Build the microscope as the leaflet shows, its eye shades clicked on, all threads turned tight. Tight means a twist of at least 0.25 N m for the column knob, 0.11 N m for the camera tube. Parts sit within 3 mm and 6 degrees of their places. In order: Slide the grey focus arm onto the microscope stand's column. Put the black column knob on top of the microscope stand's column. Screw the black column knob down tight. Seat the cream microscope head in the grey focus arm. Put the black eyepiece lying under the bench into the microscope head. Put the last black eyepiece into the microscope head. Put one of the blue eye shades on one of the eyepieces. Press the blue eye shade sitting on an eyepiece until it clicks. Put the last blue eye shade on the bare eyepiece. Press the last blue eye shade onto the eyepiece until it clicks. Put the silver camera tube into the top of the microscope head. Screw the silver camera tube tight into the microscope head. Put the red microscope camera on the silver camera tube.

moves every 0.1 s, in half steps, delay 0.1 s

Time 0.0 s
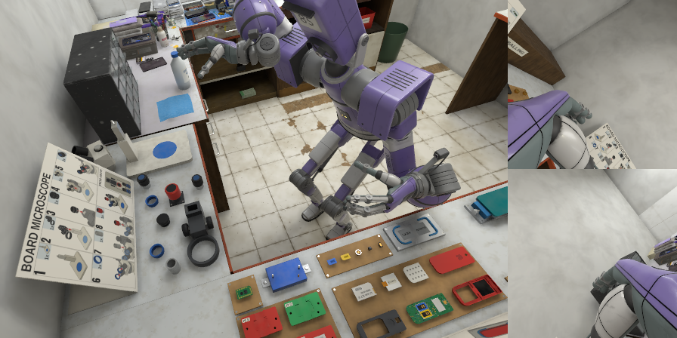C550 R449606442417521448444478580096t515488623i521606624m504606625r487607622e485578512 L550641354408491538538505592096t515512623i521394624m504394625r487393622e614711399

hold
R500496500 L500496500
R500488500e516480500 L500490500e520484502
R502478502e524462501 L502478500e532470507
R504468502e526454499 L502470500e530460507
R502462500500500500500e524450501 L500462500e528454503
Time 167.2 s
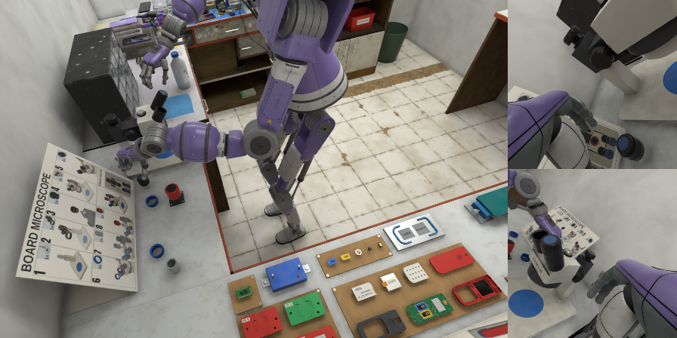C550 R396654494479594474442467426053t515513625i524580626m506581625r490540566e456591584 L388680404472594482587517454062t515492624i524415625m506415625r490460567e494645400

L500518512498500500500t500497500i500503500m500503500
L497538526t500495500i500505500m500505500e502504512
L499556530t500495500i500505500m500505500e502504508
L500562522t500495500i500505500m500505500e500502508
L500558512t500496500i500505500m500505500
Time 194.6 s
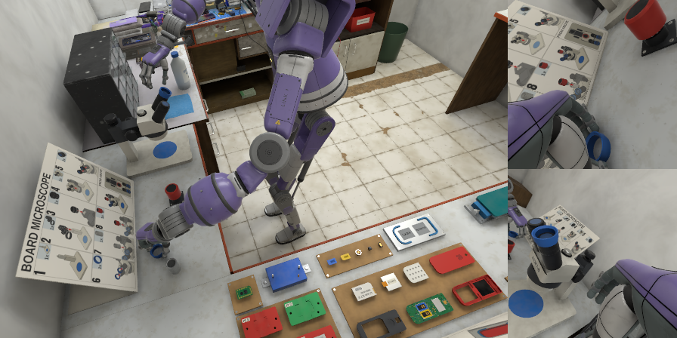C550 R395654494479594473442466426053t515513625i524580626m506581625r490540566e456591584 L412703345484596475588502453038t515483625i524428626m506430626r490460566e501628371

Li500506500m500500499
Li500506500
Lt500494500i499502499m500504499
Lt501486498i499505498m500507498r500500498
Lt502479496i499508497m500510497r500500497
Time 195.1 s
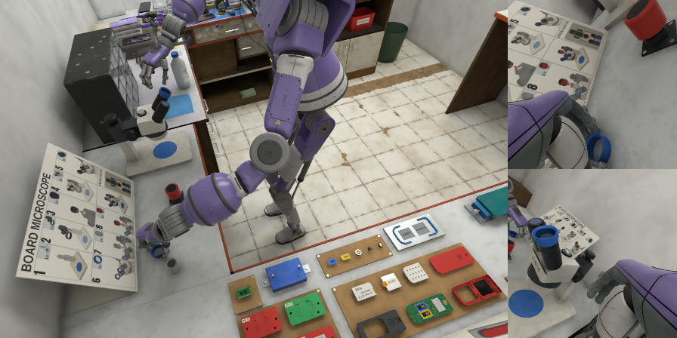C550 R396654494479594473442466426053t515513625i524580626m506581625r490540566e456591584 L412703345484596475588503453037t515483624i524431625m506431625r490460566e501628371

Lt502479496i499509498
Li499510498m499510497r500500497
Lr500500497
L500490500
L500468500t501481496r500500497
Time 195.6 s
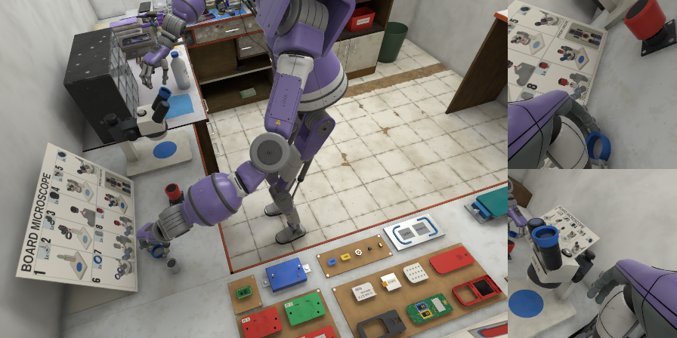C550 R396654494479594473442466426053t515513625i524580626m506581625r490540566e456591584 L412702345484596475588502453035t515481624i524432625m506432625r490460561e502628370

L500444516t500487498i499507499m500507498
L503430544500498504500r500499497
L507428566500498508500i499507498
L508428578500498510500t501484497m500508497r500499498
L508426582500498510500t501482497i499508498m500509497r500499498
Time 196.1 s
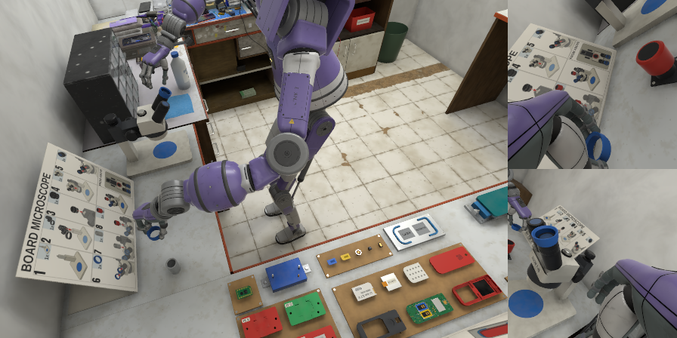C550 R396654494479594473442466426053t515513625i524580626m506581625r490540566e456591584 L413685357480594474589506455035t515482624i524432625m506432625r490459557e514624363

L508428582500498508500t501480496i499509498m500510497
L506430582500498508500r500499499
L506430582500498510500
L508430584500498510500
L508432584500500508500
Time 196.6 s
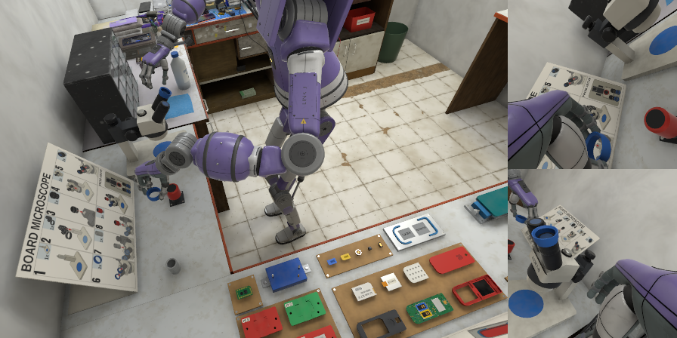C550 R396654494479594473442466426053t515513625i524580626m506581625r490540566e456591584 L415666380473592472589513456035t515482624i524432625m506432626r490457556e520625364

L508434586500500508500
L510440588498498510500t502483497i499507498m500509497
L514448592498496514500t501486497i499506498m500507497
L516454596498496518500t501484497i499507498m500508497
L516458596496496522500t501486498i499506499
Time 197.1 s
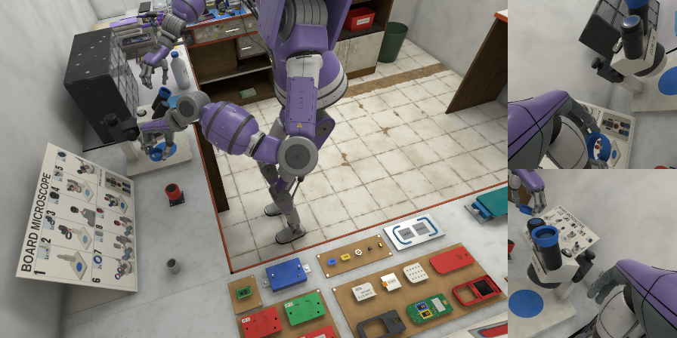C550 R396654494479594474442466426053t515513625i524580626m506581625r490540566e456591584 L417650404463588469588523458035t515482624i524432625m506432625r490457556e517634372

L516462598495496526500t501484497i499507498
L518468598495496526500t501482497i499508498m500509497
L518472600495494526500t502480496i498509498m500510497
L518474600495494528500t502483497i499507498m500508497
L520474600495494528500t501485498i499506499
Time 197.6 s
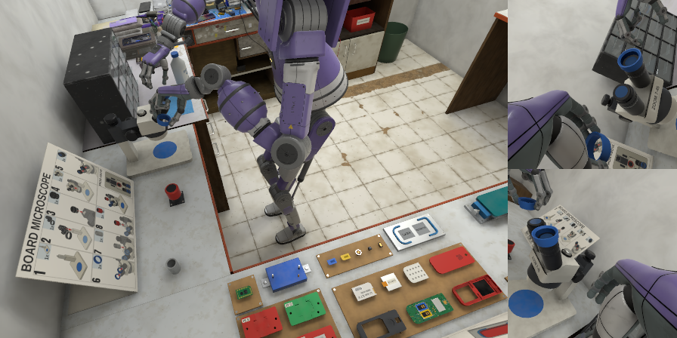C550 R396654494479594474442466426053t515513625i524580626m506581625r490540566e456591584 L421640431444575464582542461035t515482624i524432625m506432625r490457556e517648394

L518478598495494526500
L510486590495494524500m500507498
L499500566496496520500
L485516530e500502516
L482520504
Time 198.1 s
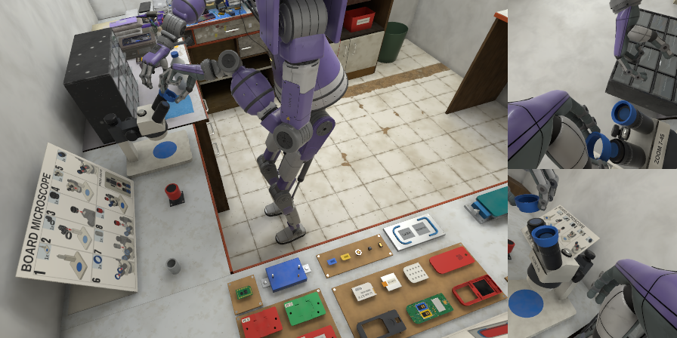C550 R396654494479594473442466426053t515513625i524580626m506581625r490540566e456591584 L422638451433562459574555462035t515482625i524432626m506432625r490457556e519654413

Lm500508497
Lt501486497m500507497
hold
hold
L496504496502502498500
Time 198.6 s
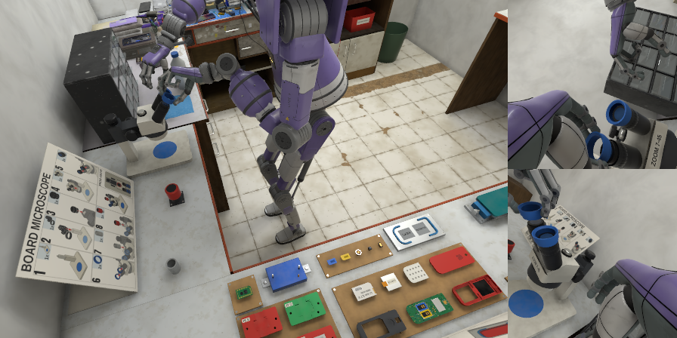C550 R396654494479594473442466426053t515513625i524580626m506581625r490540566e456591584 L421639450433562459574555462035t515482624i524432626m506432625r490457556e518654412

L492508496
L488512496502502498500
L486516496
L486514496
L490510498
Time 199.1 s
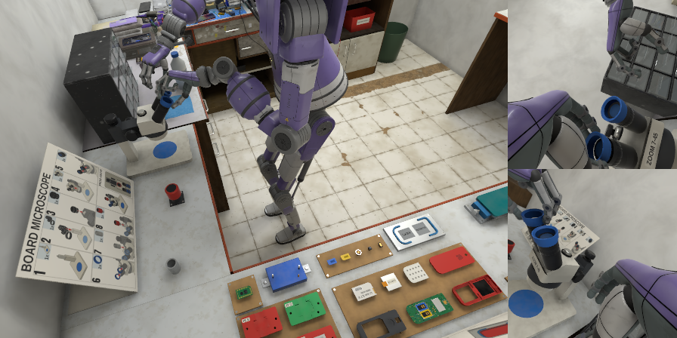C550 R396654494479594473442466426053t515513625i524580626m506581625r490540566e456591584 L417643449433564461575555462035t515482624i524432626m506432625r490457556e517653410

hold
L498504500500500498500t501484497
Lt501482497i499507498m500508498
Lt501480496i499508498m500509497
L498500500500500500500t501479496
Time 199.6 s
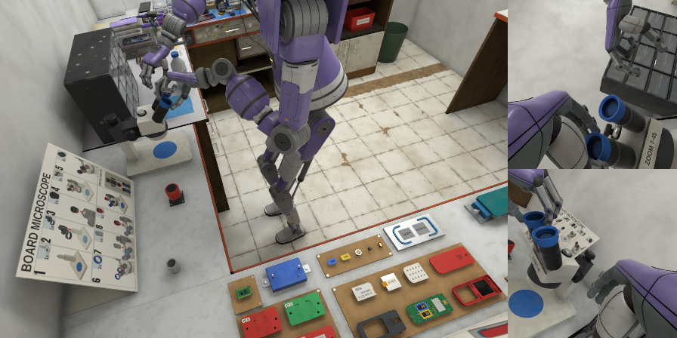C550 R396654494479594474442466426053t515513625i524580626m506581625r490540566e456591584 L417643449434564461575554462035t515482624i524432625m507432625r490457556e517653410

hold
hold
hold
L500500500
hold
hold
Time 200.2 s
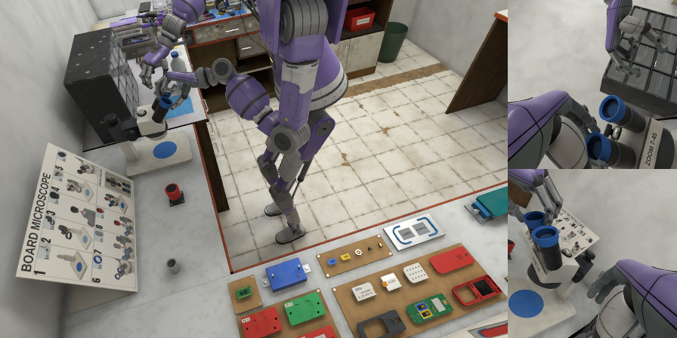C550 R396654494479594473442466426053t515513625i524580626m506581625r490540566e456591584 L417643449434564461575555462035t515482624i524432625m507432625r490457556e517653410

hold
Lt502481496m499509497
L498502500t501491499i499504499m500504499
L498504498t500501500i500499500m501500500
L498504498m500499500
Lt500501500i500498500m500498500
Lt500502500i500498500m500498500
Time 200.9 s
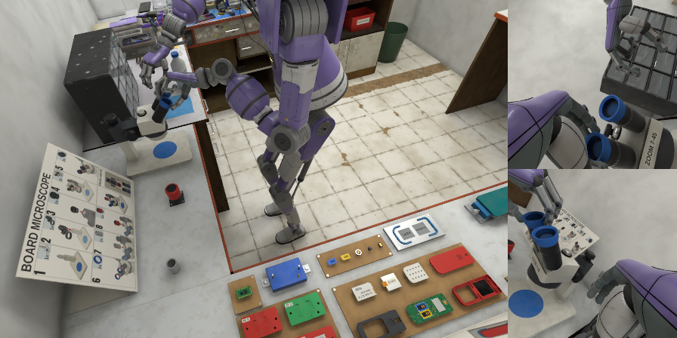C550 R396654494479594473442466426053t515513625i524580626m506581625r490540566e456591584 L417643449434564461575555462038t515484624i524431625m507431625r490457556e517653410

L500500500500502498500t500503500i500497500m500497500
L504494500504504494500t500506500i500491500m500491500r500501504
L508488498512506492500t500503500r500502506
L512484498520510486500t500499500r500502508
L516480498522512484500
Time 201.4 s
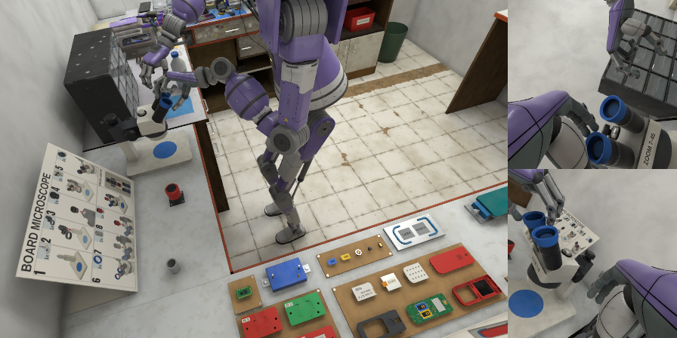C550 R396654494479594473442466426053t515513625i524580626m506581625r490540566e456591584 L418642449436569467576553463052t514489624i524422625m507422625r490459560e516653408

L516482500518512484500r500500504
L512486500514510488500r500500502
L506492500508506492500
Lr500500501
hold
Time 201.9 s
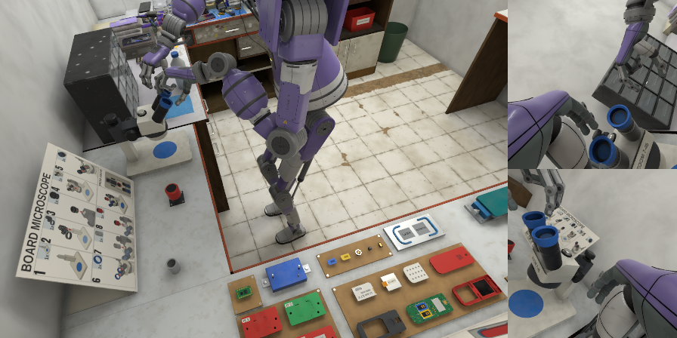C550 R396654494479594473442466426053t515513625i524580626m506581625r490540566e456591584 L421639450441579482578550463050t515486624i524421625m507421625r490460565e514652404

hold
Lt500494500i500506500m500505500
L500500500500502500500t500489500i500511500m500511500
Lt501496500i499502500m500501500
Lt501490498i499504499m499504499r500500498
Lt500498500i500504500m500503500r500501500
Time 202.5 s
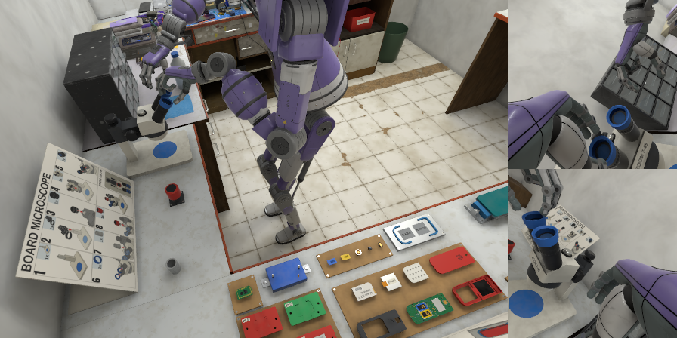C550 R396654494479594473442466426053t515513625i524580626m506581625r490540566e456591584 L421639450441579483578550462037t515479624i524427625m507427625r490460566e514651404

Lt500497500i500505500m500504500r500500501
L496504500t500499501m500504501r500500501
L492510498502498502500t500495499i500502499m500502499
L488514498t500499500i500501500m500501500
L488518498m500501500
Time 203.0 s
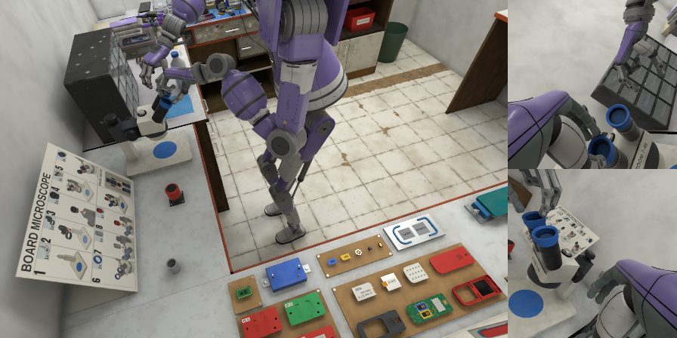C550 R395654494479594473442466426053t515513625i524580626m506581625r490540566e456591584 L420640450441579483578551463026t515473624i524433625m506432625r490460566e515652404

L484522498i500499501
L480528498t500497500i500501500
L476532497t501493499i500503499m500500501r500500498
L476536495t502491499r500500497
Lt502490498m500500501r500500497
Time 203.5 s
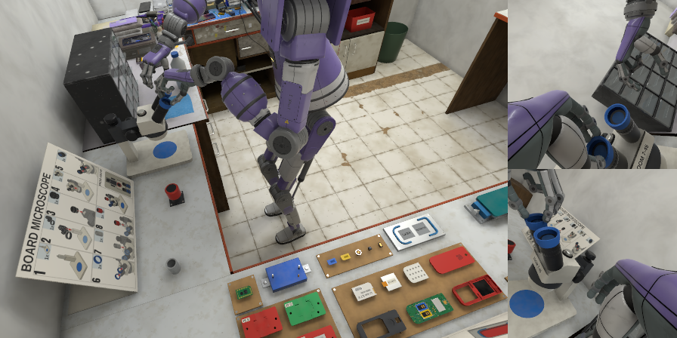C550 R397654494479594473442466426053t515513625i524580626m506581625r490540566e456591584 L419641450439578483577552464026t513475624i524434625m506435623r490460565e514652404

L474536493t503489498i499502499r500500497
Lt503488498i499503500m501501502r500500497
Lt503487498m501502502r500500497
L476532493t504486498i500503500
L488520494t503490499i500501500m500500502r500500501
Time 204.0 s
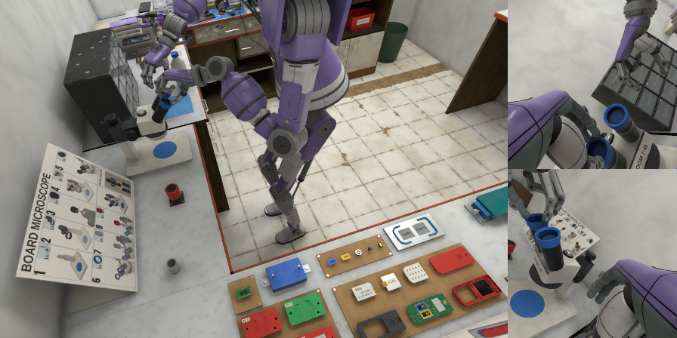C550 R397654494479594473442466426053t515513625i524580626m506581625r490540566e456591584 L419641450440578483578552464025t512475623i523435625m506435622r490460560e514652405

L500504494t503497500i500497500m500496503r500500504
L514486498t503503501i500495501m500493503r500500506
L526470501t502505500i500496500
L522474502t501505501m500496501
L510490502t500502500
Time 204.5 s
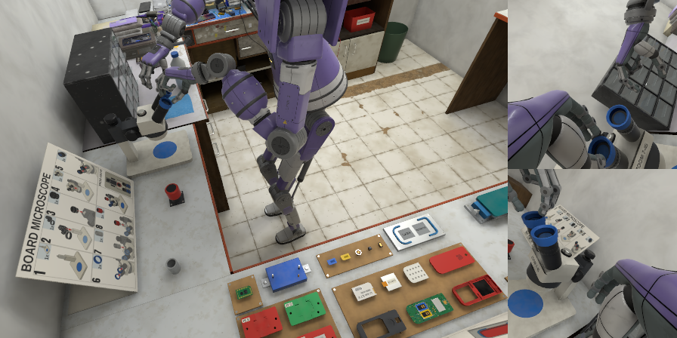C550 R395654494479594473442466426053t515513625i524580626m506581625r490540566e456591584 L423637450441579483578551463031t515476624i523430626m506430625r490460566e515652405

Le496496492
hold
hold
L502486492t500503500i500497500m500497500
L502472478500500498500t500508500i500492500m500492500
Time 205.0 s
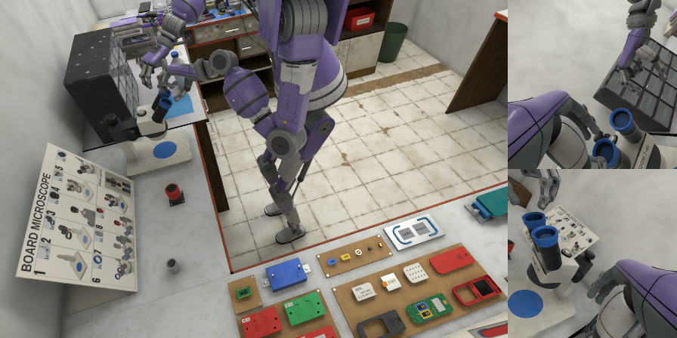C550 R395654494479594473442466426053t515513625i524580626m506581625r490540566e456591584 L423637450441579483578551463033t515477624i523429625m506429625r490460566e514651404

L493484446502498496500t500512500i500488500m500488500
L480508414502496496500t500510500
L476520399502494496500
L478522398504494496500
L482526400504496496500
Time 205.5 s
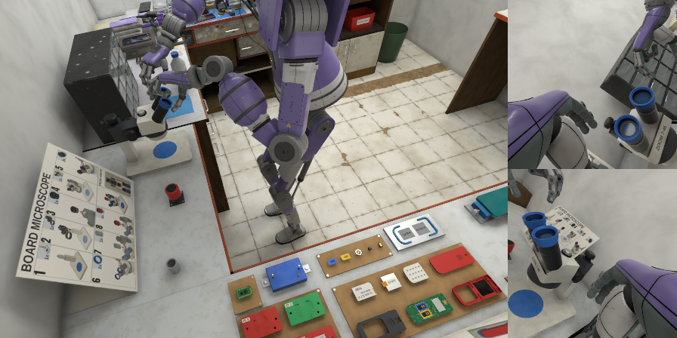C550 R396654494479594473442466426053t515513625i524580626m506581625r490540566e456591584 L420636431444581483581549467057t515489624i523417625m506417626r490460566e517645388

L488530400504494494500
L496534402506488488500
L500538404510482484500
L504542406510482484500
L508544404510482484500
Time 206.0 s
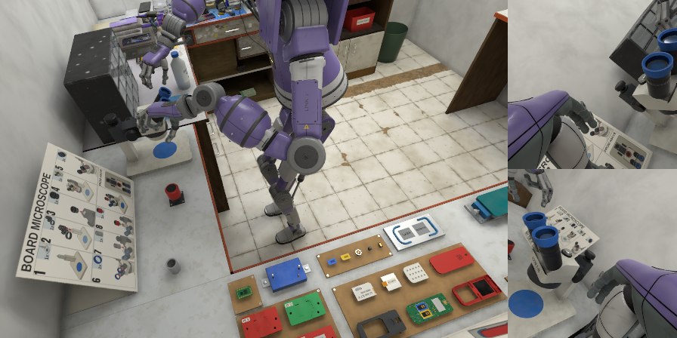C550 R396654494479594473442466426053t515513625i524580626m506581625r490540566e456591584 L419645404454587483588543479057t515489624i523417625m506417625r490460566e527636374

L510546406510482484500
L510546404508484484500
L510544406508484484500
L510546404510484484500
L510546406510484484500
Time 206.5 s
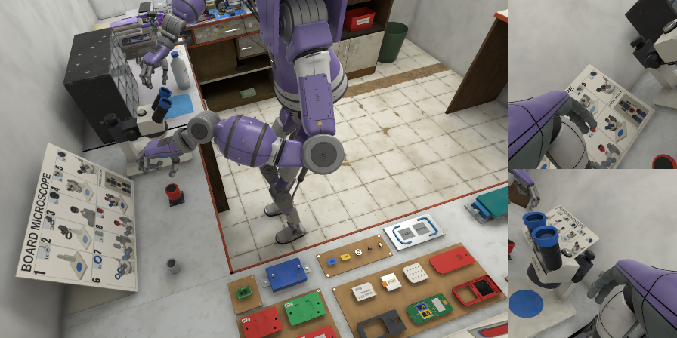C550 R396654494479594473442466426053t515513625i524580626m506581625r490540566e456591584 L422658379469594486595530496057t515489624i523417625m506417625r490460566e532628367

L510546404508484484500
L510544404508484484500
L510544406510482484500
L510544404510482484500
L510546404508484484500
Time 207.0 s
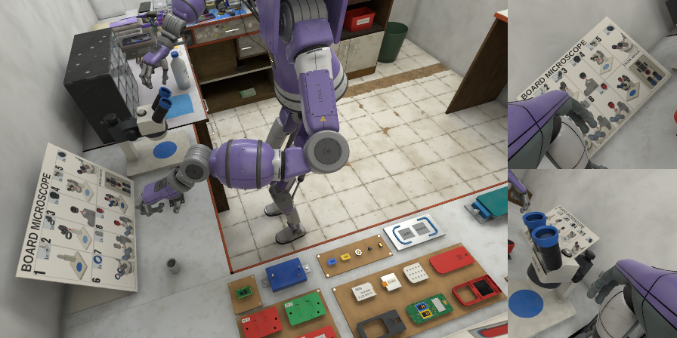C550 R396654494479594473442466426053t515513625i524580626m506581625r490540566e456591584 L426670353485599492598516514057t515489624i523417625m506417625r490460566e530622362

L510546404508484484500
L508542408508484486500
L508538422506486488500
L505530438506490490500
L503516468
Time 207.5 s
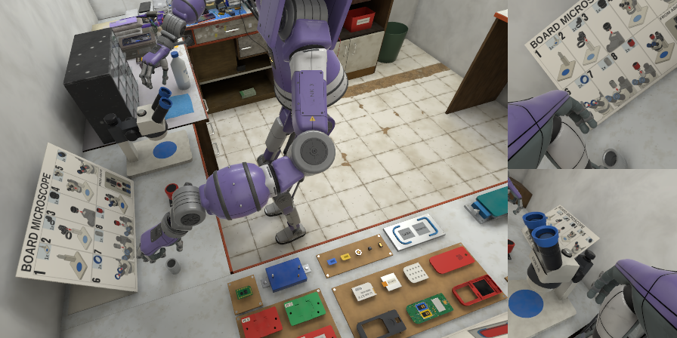C550 R395654494479594474442466426053t515513625i524580626m506581625r490540566e456591584 L429681330499600500596501528057t515489624i523417625m506417625r490460566e520621361

L500504488500498498500
hold
L500500500
hold
Lt500503501i499496501m500505498
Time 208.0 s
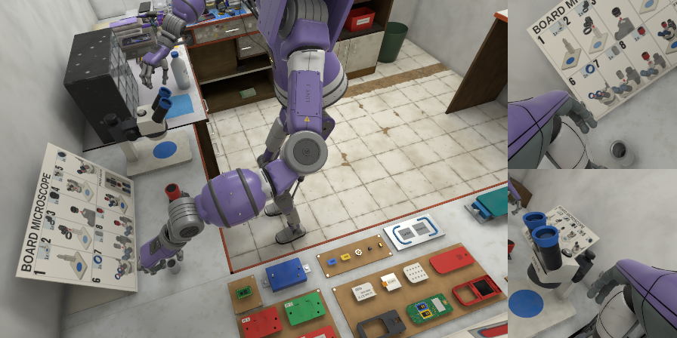C550 R396654494479594473442466426053t515513625i524580626m506581625r490540566e456591584 L429683327500600500596499529057t515489624i523417625m506417625r490460566e519621361

Lt500510501i497489501m499519489
Lt500517500i494482500m499536468
Lt500519498i493482498m500533460
Lm501519463
Lm501505479
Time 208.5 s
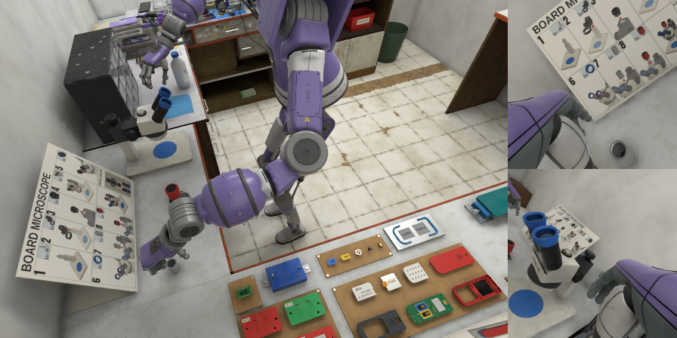C550 R396654494479594473442466426053t515513625i524580626m506581625r490540566e456591584 L429683327500600500596499529069t515510624i516396624m506456584r490460566e519621361

hold
Lm500500497
hold
Lm500500499
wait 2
L496516512t500496501i499511501
L493534524t500490502i499516502
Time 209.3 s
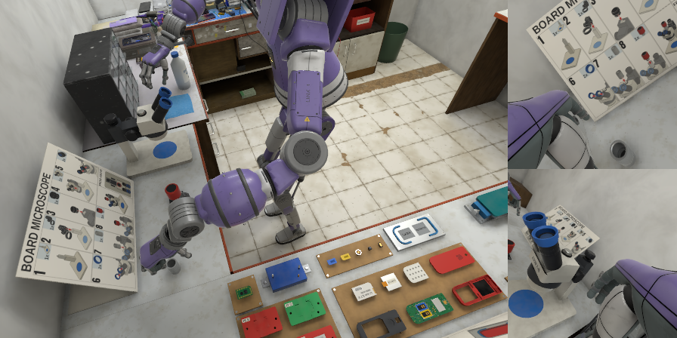C550 R396654494479594473442466426053t515513625i524580626m506581625r490540566e456591584 L429683327500600500596500529072t515512623i516395624m506456574r490460566e519622362

L493550526498498500500t500489501i500516501
L494556516t500487500i500513500
L498554510t500490500i500512500
L498538502t500489500i500511500
L500522500t500488500i500505500
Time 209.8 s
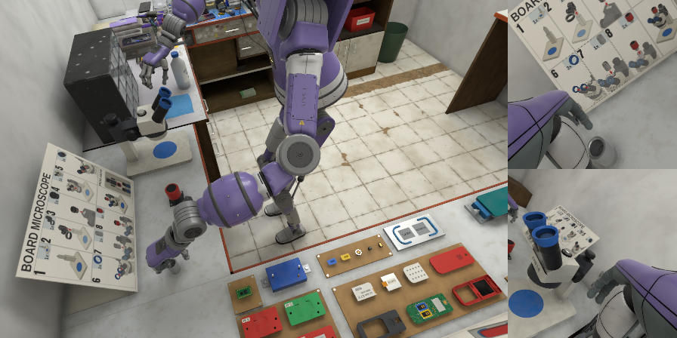C550 R395654494479594474442466426053t515513625i524580626m506581625r490540566e456591584 L428696332500600500595500530043t515495625i515419625m506456574r490460566e516628366

Lt500490500i500503500
Lt500501500i500503500
Lt501496500i501510499m500500498r500500498
Lt500498500i500501500m501500500r499500500
Lt500496500i500503500m501500500r499500500
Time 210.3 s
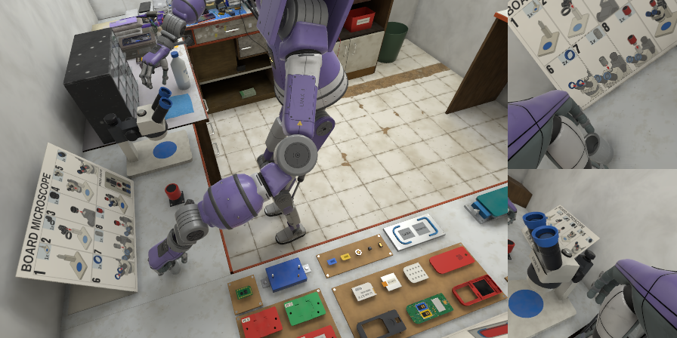C550 R396654494479594473442466426053t515513625i524580626m506581625r490540566e456591584 L428698332500600499595500530029t515486625i516428625m506456573r490460565e516628367

Lt499500500i500499501m500500501r500500501
Lt500495500i500504500
Li500505500
Lt500494500i499506500
Lt500494500i500505500
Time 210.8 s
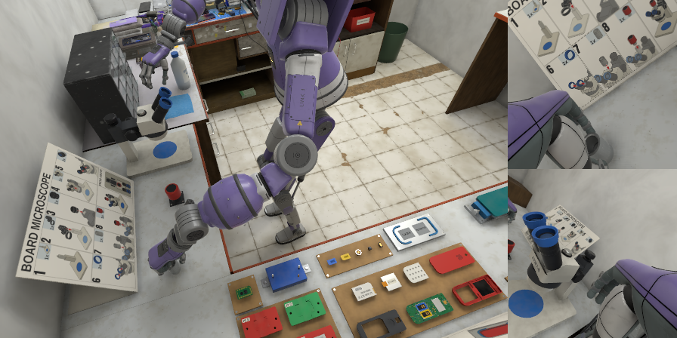C550 R395654494479594473442466426053t515513625i524580626m506581625r490540566e456591584 L428698332500600499595500530021t515480625i515431626m506457574r490460566e516628367

Lt500495500i500506500
Lt500494500i500504500
Lt500495499i500506499
Lt501490497i502511496m500500497r500500497
Lt501485496i503516495
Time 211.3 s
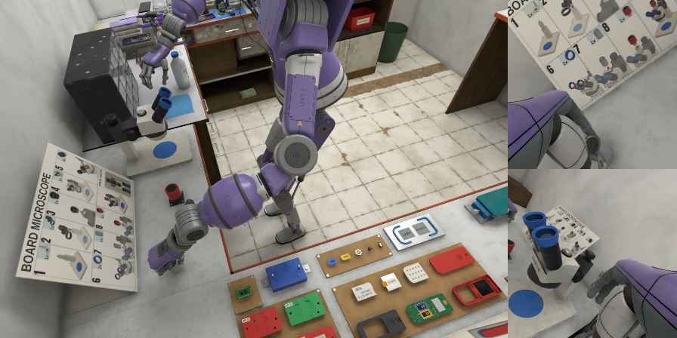C550 R396654494479594473442466426053t515513625i524580626m506581625r490540566e456591584 L428697332500600499595500530016t515477625i515434626m506457573r490460565e516628367

Lm500500497r500500497
Lt501484496m500500497r500500497
Lm500500497
Lm500500497r500500497
Lt501486497i501514496m500500497r500499497
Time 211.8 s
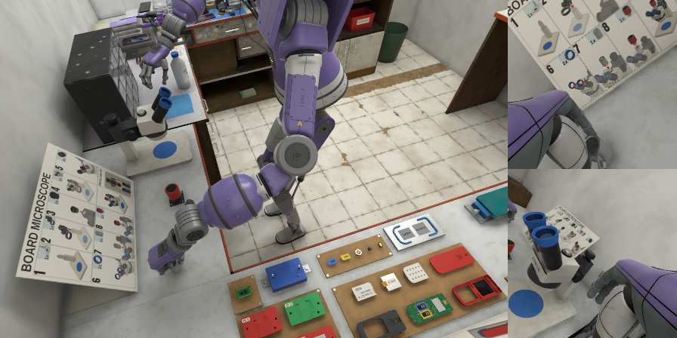C550 R396654494479594473442466426053t515513625i524580626m506581625r490540566e456591584 L428698332500600499595500530015t515476624i516435625m506456568r490460561e516628367

Lt501490498i500510497m500500497
L500492500t501493499i500507498m500500497r500499498
L500472502m500499498r500499498
L496452510r500499499
L483440536
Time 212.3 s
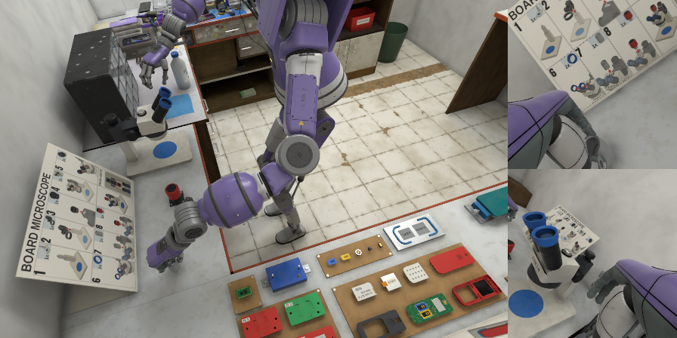C550 R395654494479594473442466426053t515513625i524580626m506581625r490540566e456591584 L427692333500600499595500530017t515477625i515435625m507456565r490458557e518626365

L473438563t501491498
L466440577500498500500t501490498i501509498
L464444581t501488498i502511498m500500499r500500499
L462442585502498500500t501487497i502512497r500499499
L462442585502496500500t501486497i502514496
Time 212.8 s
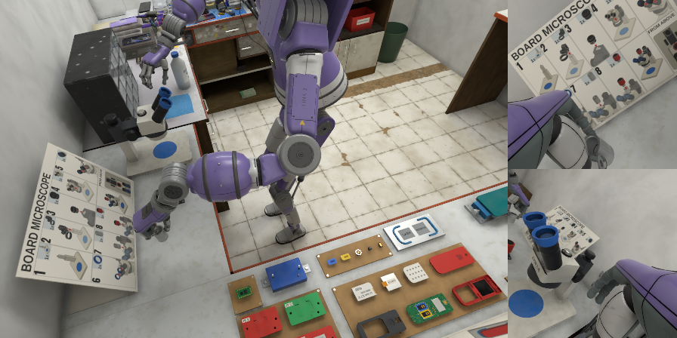C550 R396654494479594474442466426053t515513625i524580626m506581625r490540566e456591584 L418676353500600499595500531016t515476624i515434626m507455564r490457557e516627366

L462444583t501485496i502516495
L464446583500498500500m500499499
L464444583
L462442587500498500500
L462442585
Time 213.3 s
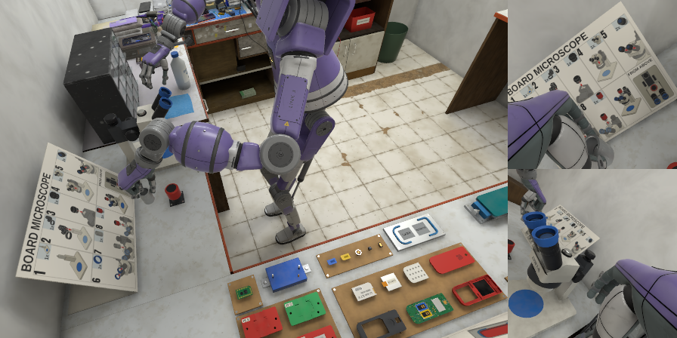C550 R396654494479594474442466426053t515513625i524580626m506581625r490540566e456591584 L408660376500600499594501534016t515476624i515435626m507454563r490457556e503630372

L464446585500498500500
L466450587t501486497i502514496e433494533
L468450593500496500500t501489498i502511497r500500499
L472456593500494498500t501488497i502513496
L476460598502492498500t501489498i502511497
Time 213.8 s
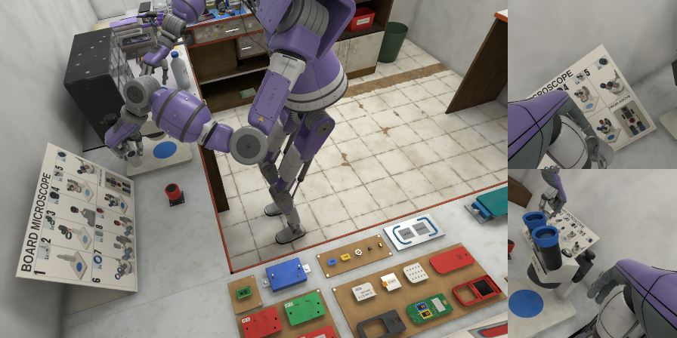C550 R395654494479594474442466426053t515513625i524580626m506581625r490540566e456591584 L399647400500600499593500537017t515476624i515435626m507454563r490457556e485629382

L478462602500492500500t500490498i501510497
L482468602500490500500t501488498i502511497
L486472604500490500500t501490498i501509498e443484561
L486476606500490500500t501488497i502511497e443466547
L488478604500490500500t501487497i502512496e441452539
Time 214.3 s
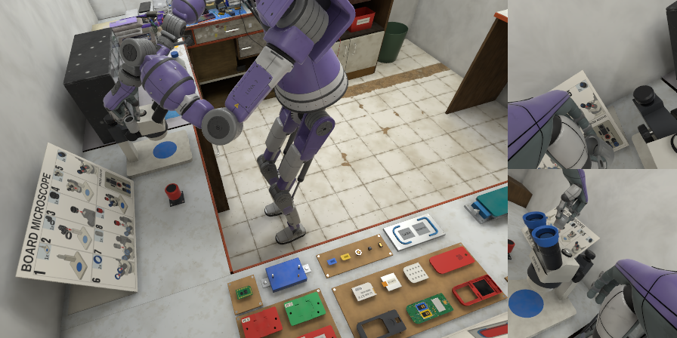C550 R396654494479594474442466426053t515513625i524580626m506581625r490540566e456591584 L394638428500600499589500546017t515476624i515435626m507454563r490457555e468625398

L488480604500490500500t501486497i502514496e441444541
L490490598500490498500t501485497i502515496e447446541
L492498584502490500500e457450537
L495518546e480470514
L498528514i502515495e496488496
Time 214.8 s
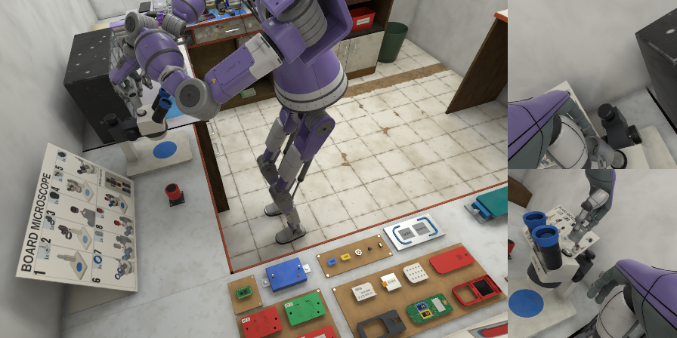C550 R395654494479594473442466426053t515513625i524580626m506581625r490540566e456591584 L391637451500600499585500553016t515476624i515435626m507454563r490457555e456612407

L500520498e502498490
Lt501486497i502514496
Lt501490498i501509498
L500500500t501493499i501506499m500501501r500500501
L500502500i501507498
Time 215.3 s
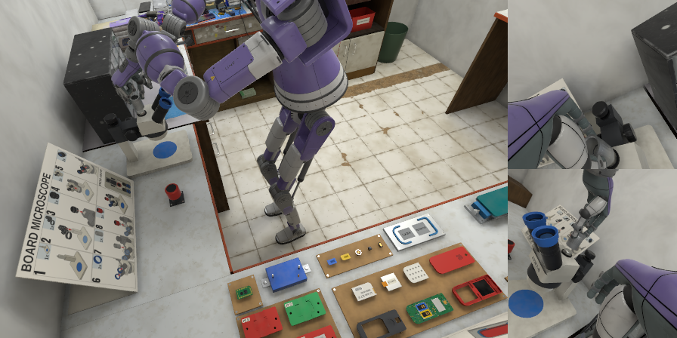C550 R395654494479594473442466426053t515513625i524580626m506581625r490540566e456591584 L391640451500600500585500553017t515476625i515435626m507455563r490457555e456612406

L498506500498500500500m500501502r500501502
L498512500496500498500
L498518500
L498520502
L500516500
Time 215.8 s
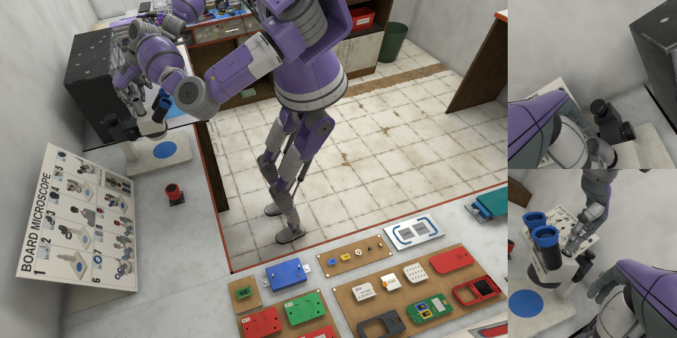C550 R395654494479594473442466426053t515513625i524580626m506581625r490540566e456591584 L390643450501600498585500553017t515477625i515435625m507456564r490458557e457613407

L500512500
L500508500
Lt501492498
Lt501490498i501509498
Lt501489498i501510498m500500499r500500499
L500502500500506500500t502487497i502512497m500499499r500499499
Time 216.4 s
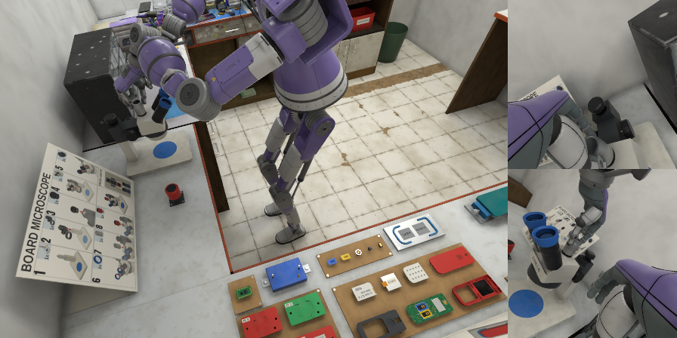C550 R396654494479594474442466426053t515513625i524580626m506581625r490540566e456591584 L391645450501600498585500553016t515476624i515435625m507456564r490458557e457614407

L500502502500522500500t502485497i502514496
L500504502500546498500i502515495m500499499
L500504502500574498500t501485496
L502504502500594498500i502514496
L502504502502602498500r500500499
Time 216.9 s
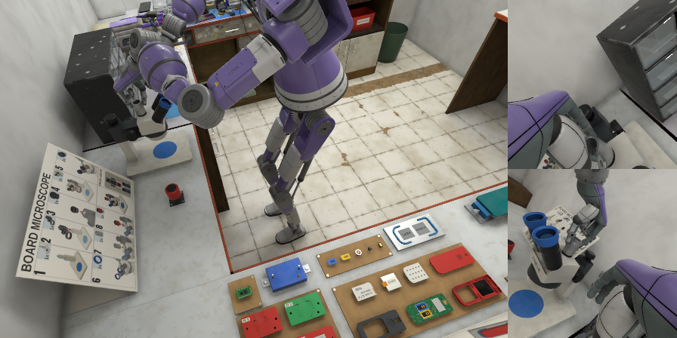C550 R396654494479594473442466426053t515513625i524580626m506581625r490540566e456591584 L391645451501600497600499504016t515476624i515436625m507455563r490457556e461613396

L502502500502600498500
L502502500502594498500
L500502500502578498500
L498502500502544500500
L498502500502514500500
